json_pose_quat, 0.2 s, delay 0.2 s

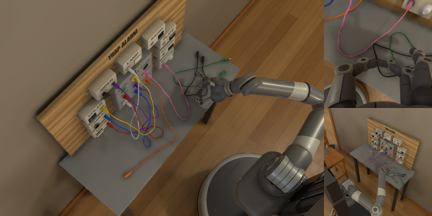R 568 -45 44, 58 34 -74, 54 -84 3, 0, tips 0 -12 158, 30 94 177, 0 6 161, -30 94 176. Base. Camera 234 574 1490, 26 -28 -92, -70 -71 3
{"arm": {"position": [0.568, -0.045, 0.044], "rotation": [0.086, -0.894, -0.268, -0.349], "gripper": 0.000, "thumb": [0.000, -0.012, 0.158], "index": [0.030, 0.094, 0.177], "middle": [0.000, 0.006, 0.161], "ring": [-0.030, 0.094, 0.176]}, "base": [0.000, 0.000, 0.000]}

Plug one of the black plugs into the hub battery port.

{"arm": {"position": [0.567, -0.044, 0.040], "rotation": [0.086, -0.894, -0.269, -0.347], "thumb": [0.000, -0.007, 0.155], "index": [0.030, 0.095, 0.177], "middle": [0.000, -0.002, 0.156]}}
